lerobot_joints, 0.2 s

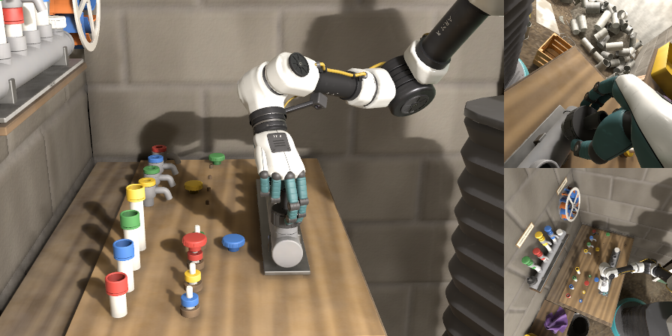R joints -1 41 111 76 -90 -62, 353 -290 117, -1 -1 -100, 15 99 -1, 44, tips 15 15 124, 25 73 125, 7 74 125, -10 41 58, -21 40 52. Torso joints 447. Base. Camera 831 610 552, -39 -86 -33, -91 42 0
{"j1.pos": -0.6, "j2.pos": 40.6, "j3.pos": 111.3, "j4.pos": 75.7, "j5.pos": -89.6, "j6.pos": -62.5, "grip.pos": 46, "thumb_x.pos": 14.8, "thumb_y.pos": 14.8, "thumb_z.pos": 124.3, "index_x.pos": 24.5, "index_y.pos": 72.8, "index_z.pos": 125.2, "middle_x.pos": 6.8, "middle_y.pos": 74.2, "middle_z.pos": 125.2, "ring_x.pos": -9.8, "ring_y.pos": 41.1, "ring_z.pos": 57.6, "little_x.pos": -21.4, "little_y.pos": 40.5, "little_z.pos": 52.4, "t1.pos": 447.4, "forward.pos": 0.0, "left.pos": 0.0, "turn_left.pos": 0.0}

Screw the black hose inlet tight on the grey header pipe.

{"j1.pos": -11.6, "j2.pos": 45.5, "j3.pos": 119.8, "j4.pos": 66.1, "j5.pos": -69.4, "j6.pos": -37.0, "grip.pos": 30, "thumb_x.pos": 16.3, "thumb_y.pos": 35.0, "thumb_z.pos": 120.6, "index_x.pos": 22.9, "index_y.pos": 63.3, "index_z.pos": 123.3, "middle_x.pos": 6.3, "middle_y.pos": 62.8, "middle_z.pos": 122.0, "ring_x.pos": -9.8, "ring_y.pos": 42.0, "ring_z.pos": 56.6, "little_x.pos": -21.2, "little_y.pos": 41.0, "little_z.pos": 51.4, "t1.pos": 447.4, "forward.pos": 0.1, "left.pos": -0.1, "turn_left.pos": 0.0}
